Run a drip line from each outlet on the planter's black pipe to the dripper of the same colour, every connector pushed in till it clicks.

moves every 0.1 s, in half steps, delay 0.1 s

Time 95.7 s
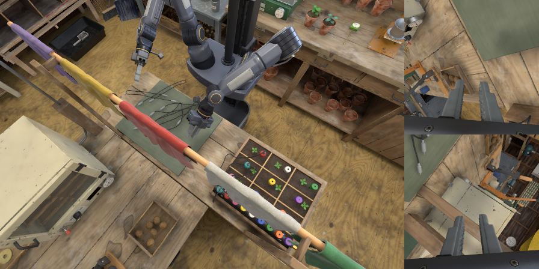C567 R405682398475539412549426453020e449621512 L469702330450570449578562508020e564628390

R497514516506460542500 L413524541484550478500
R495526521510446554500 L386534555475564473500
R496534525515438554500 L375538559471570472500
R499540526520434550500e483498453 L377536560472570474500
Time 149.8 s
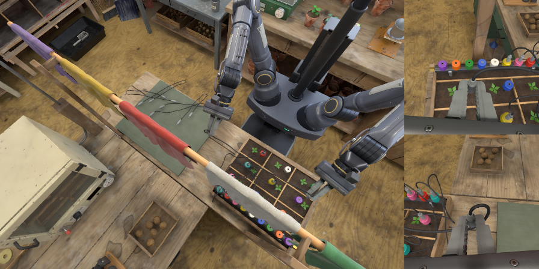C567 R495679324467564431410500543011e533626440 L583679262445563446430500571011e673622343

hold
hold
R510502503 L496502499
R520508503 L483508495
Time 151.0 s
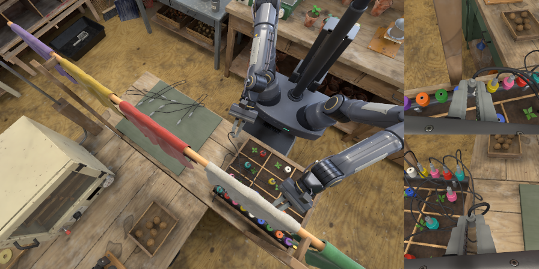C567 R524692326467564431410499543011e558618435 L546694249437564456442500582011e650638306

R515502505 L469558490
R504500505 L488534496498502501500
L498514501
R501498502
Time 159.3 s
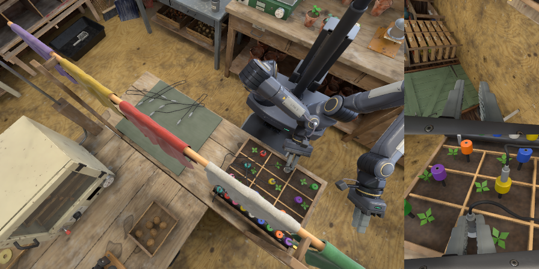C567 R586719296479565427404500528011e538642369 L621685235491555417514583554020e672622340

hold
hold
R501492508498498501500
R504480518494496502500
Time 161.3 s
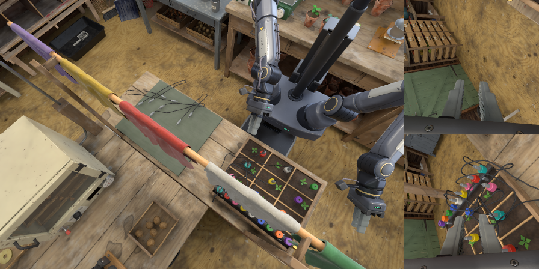C567 R535677325475556421476575562020e553621445 L621685236491555417514583554020e672622340

R440474528485526488500
R466482518492514496500
R486490509496506501500
R497496503
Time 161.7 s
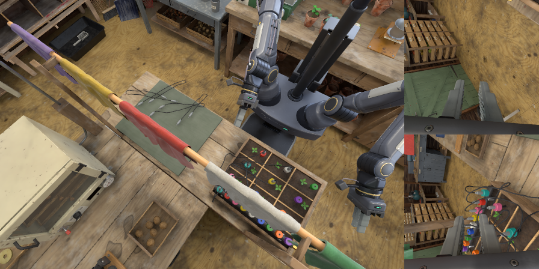C567 R521672330465550421498584553020e561621450 L621685236491555417514583554020e672622340

hold
hold
hold
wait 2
R503500501
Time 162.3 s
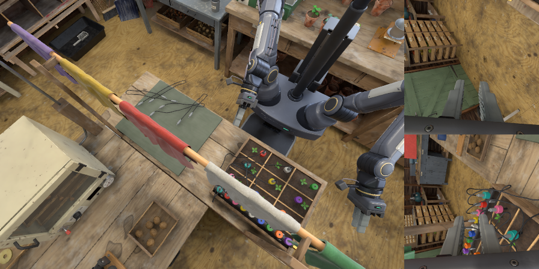C567 R521672330464549421498585553020e561621449 L621685236491555417514583554020e672622340

hold
hold
hold
B500498500
B500492500
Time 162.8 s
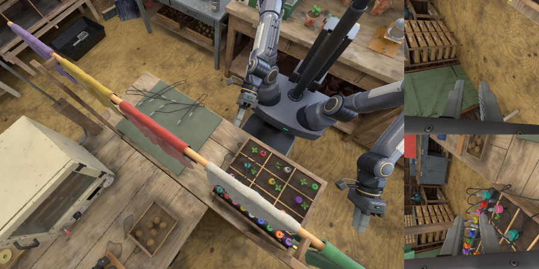C567 R521672330464549421498584553020e561621449 L621685236491555417514583554020e672622340

B500482500
B500472500
B499463500
B499454500
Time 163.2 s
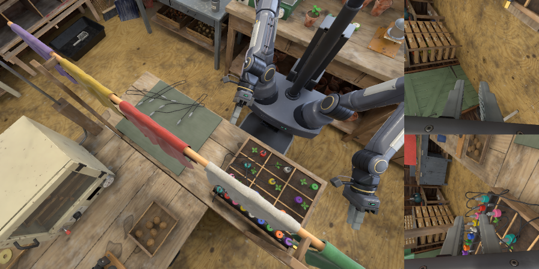C567 R514672335464549421498584554020e552621456 L614685240491555417514583554020e663622347

B499447500
B500441500
B500436500
B499433501
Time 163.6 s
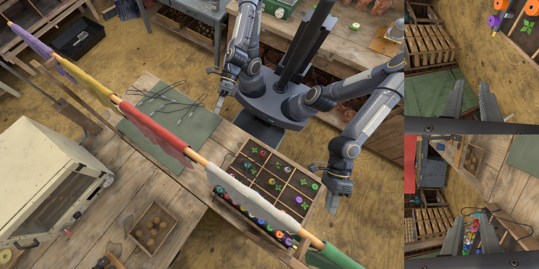C567 R498672346464549421498584553020e538621466 L598685252491555417514583554020e649622357

B499431501
B499430500
B499430500
B499430500
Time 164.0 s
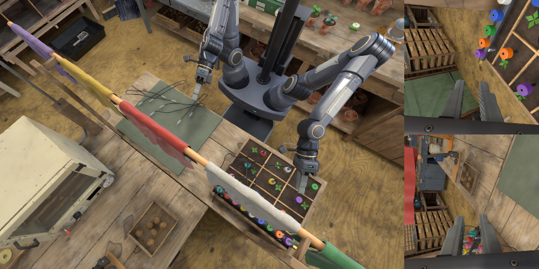C567 R475672364464549421498585553020e515621483 L575685269491555417514583554020e626622374

B500435500
B500438500
B499443500
B499450500
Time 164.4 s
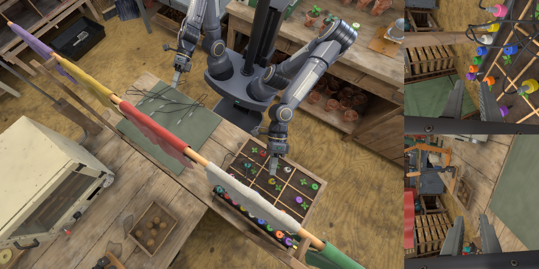C567 R449672382464549421498585553020e487621503 L549685288491555417514583554020e598622394

B499457500
B500466500
B500476500
B500484500
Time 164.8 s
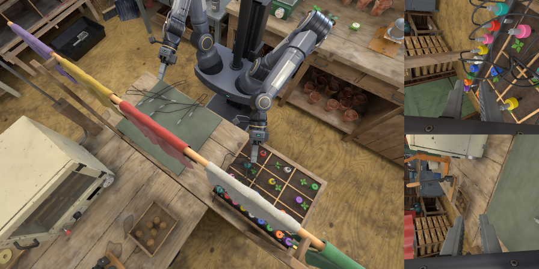C567 R435672392464549421498585553020e475621512 L535685298491555417514583554020e586622403

hold
hold
hold
hold
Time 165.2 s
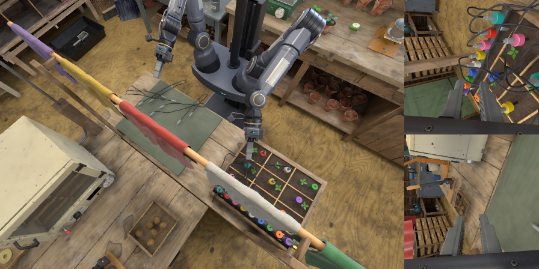C567 R433672393464549421498585553020e473621513 L533685299491555417514583554020e584622404

hold
hold
hold
R499500503 L499498503
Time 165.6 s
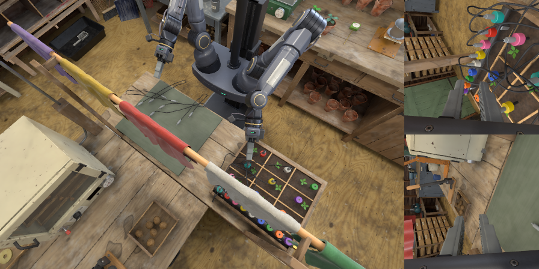C567 R434672393464549421498584553020e473621512 L534685299491555417514583554020e585622404

R491504505499502498500 L493498509500502500500
R479510507500506494500 L481498519499506498500
R450524515495518480500 L457496541498516494500
R424538520486528467500 L433496562499526490500
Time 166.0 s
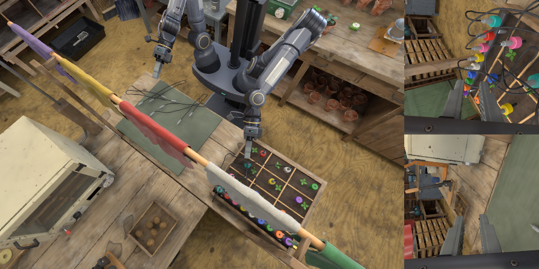C567 R429675394463551422506585552020e472621511 L529685303488555417518583553020e585622405

R407546524473538452500 L410498583496538482500
R403546526462544446500 L399502593493546473500
R421536522460540453500 L406506588491546469500
R436526518463536462500 L412508582489544470500
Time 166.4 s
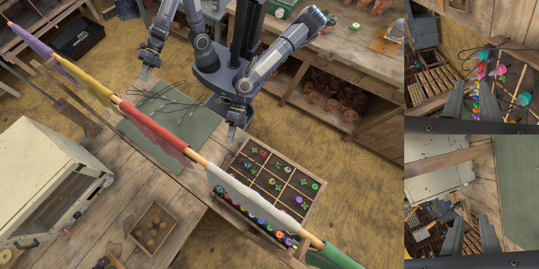C567 R410684399458545422548585523020e468619505 L510685321472555421547579539020e585621407

R444522516467536467500 L413512584489548468500
R440524517465538468500 L403516592485554463500
R436524518463542468500 L400520595482558460500
R433524521461546469500 L397524598480560461500
